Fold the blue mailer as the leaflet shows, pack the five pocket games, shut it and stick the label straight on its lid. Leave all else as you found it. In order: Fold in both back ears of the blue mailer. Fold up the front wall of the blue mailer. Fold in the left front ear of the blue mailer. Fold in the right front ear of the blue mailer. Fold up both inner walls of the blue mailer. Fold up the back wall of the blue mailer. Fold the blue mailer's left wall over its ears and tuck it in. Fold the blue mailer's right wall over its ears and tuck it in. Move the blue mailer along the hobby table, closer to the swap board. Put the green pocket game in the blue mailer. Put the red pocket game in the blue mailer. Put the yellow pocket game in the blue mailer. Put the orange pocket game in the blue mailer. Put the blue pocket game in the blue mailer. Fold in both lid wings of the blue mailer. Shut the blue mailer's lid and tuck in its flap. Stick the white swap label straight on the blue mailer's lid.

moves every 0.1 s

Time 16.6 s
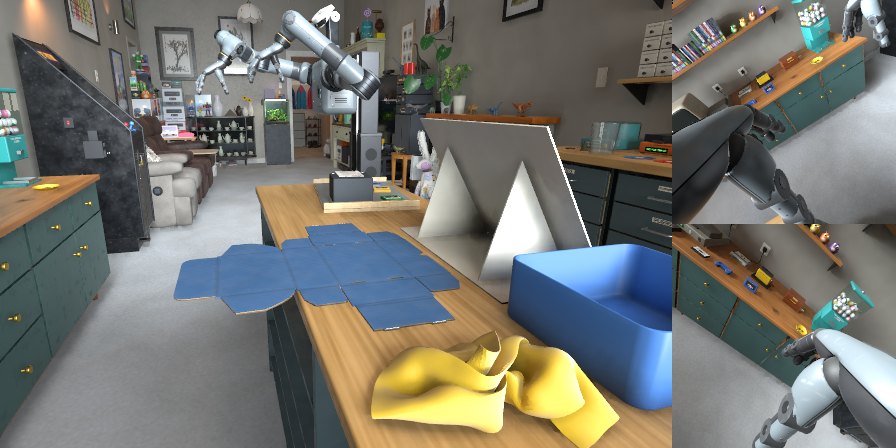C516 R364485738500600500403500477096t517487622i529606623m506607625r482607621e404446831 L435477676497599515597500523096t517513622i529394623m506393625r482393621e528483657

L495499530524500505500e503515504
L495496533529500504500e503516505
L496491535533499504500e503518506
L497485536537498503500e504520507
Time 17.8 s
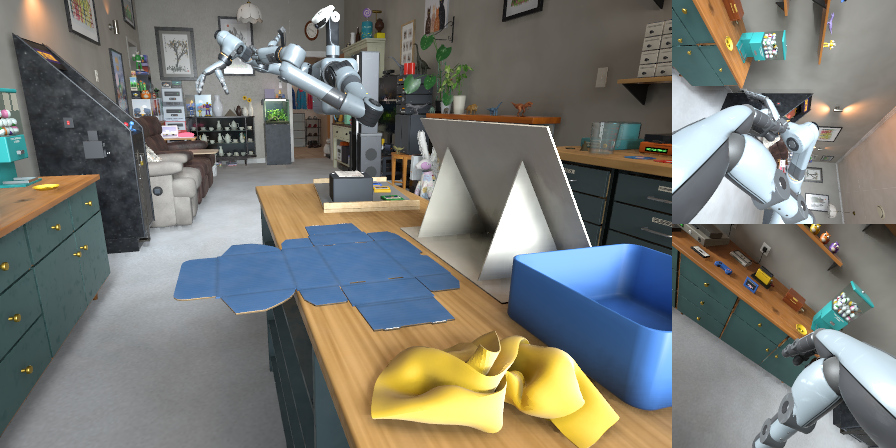C516 R364485738500600500403500477096t517487622i529606623m506607625r482607621e404447831 L430440702483442580590457488096t517513622i529394623m506393625r482393621e533509670

L483492458566513477500e501518515
L473511464562520473500e499511508
L462528480556527470500e495501498
L453544498551532467500e492491489
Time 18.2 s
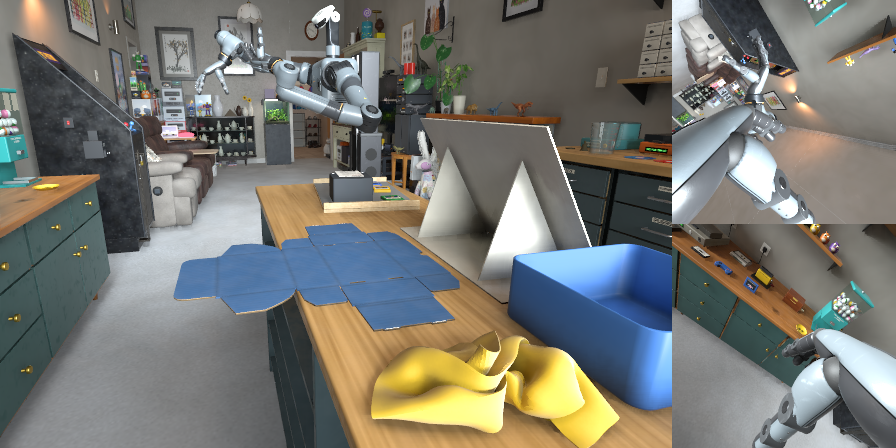C516 R364485738500600500403500477096t517487622i529606623m506607625r482607621e404447831 L418441685462408511559467426096t517513622i529394623m506393625r482393621e532513673

L449559511547534464500e490484483
L452571516545533461500e490479481
L459583518544529458500e491476481
L469593517543525456500e491474481
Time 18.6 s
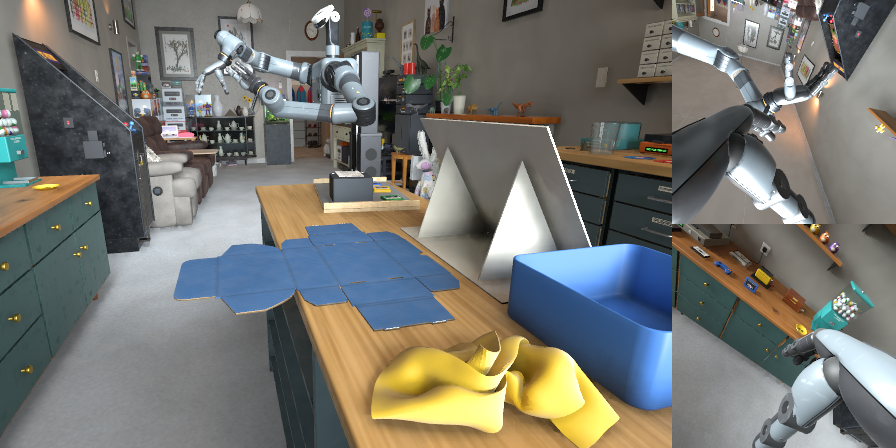C516 R364485738500600500403500477096t517487622i529606623m506607625r482607621e404447831 L396473690416447486507514401096t517513622i529394623m506393625r482393621e527505665

L481602514542519454500e492473483
L492606509541513452500e492474485
L498603505535506450500e492480489
L498581505523501454500e492491494
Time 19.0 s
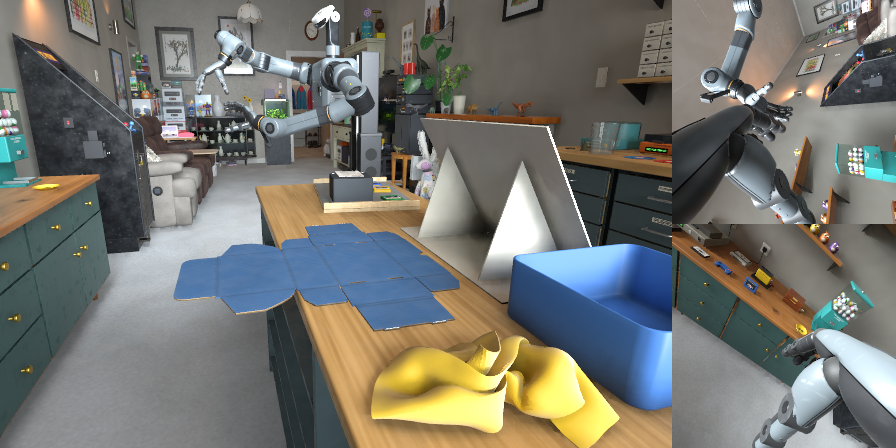C516 R364485738500600500403500477096t517487622i529606623m506607625r482607621e404447831 L390521695403522495518564425096t517513622i529394623m506393625r482393621e523496659

L496551509511501464500e492502499
L496530513503503472500e493509502
L498519514500505476500e493511503
L502513517500506479500e492511503
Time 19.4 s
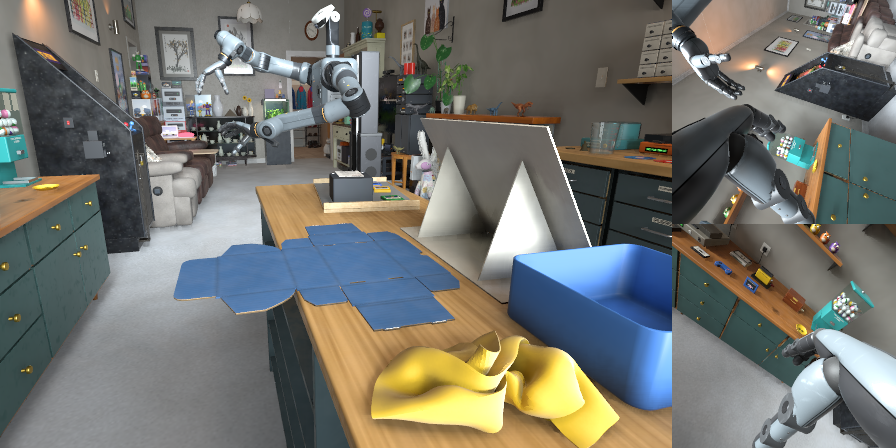C516 R364485738500600500403500477096t517487622i529606623m506607625r482607621e404447831 L389540700423564502544556430096t517513622i529394623m506393625r482393621e519499660

L507511519501508480500e492511503
L510509518501509480500e492510503
L513505519501510482500e491509503
L515503519500511483500e491509503
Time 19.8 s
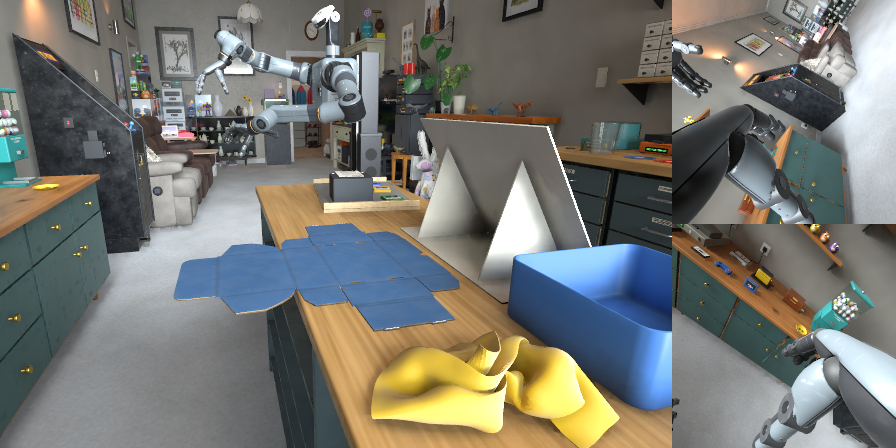C516 R364485738500600500403500477096t517487622i529606623m506607625r482607621e404447831 L394544708445583512549543425096t517513622i529394623m506393625r482393621e516503661

L517501518500511484500e491509504
L518499516501511486500e492508504
L519498515501512487500e492507503
L519496513500512489500e492507503
